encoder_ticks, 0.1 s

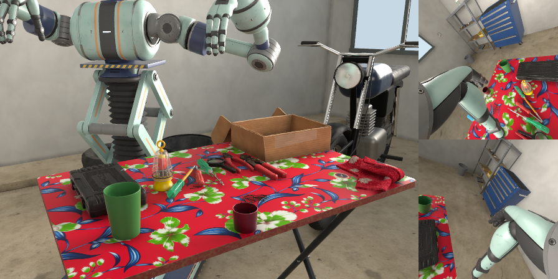R joints 111 12 -85 87 -107 90 -105, 576 41 1135, 0 0 -100, 100 0 0, 96, tips 15 -12 123, 21 106 124, 4 106 125, -13 107 122. L joints 3 71 42 121 79 -102 18, 390 480 1094, 0 0 -100, -100 -1 0, 96, tips 15 12 123, 21 -106 124, 4 -106 125, -13 -107 122. Torso joints 360. Camera 1376 737 1146, -92 -26 -28, -27 96 -2
3309,2184,1076,3039,835,3074,848,96,15,-12,123,21,106,124,4,106,125,-13,107,122,2077,2861,2525,3423,2950,883,2256,96,15,12,123,21,-106,124,4,-106,125,-13,-107,122,360

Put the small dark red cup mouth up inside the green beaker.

3309,2184,1076,3039,835,3074,848,96,15,-12,123,21,106,124,4,106,125,-13,107,122,2125,2841,2499,3424,2937,855,2250,96,15,12,123,21,-106,124,4,-106,125,-13,-107,122,360
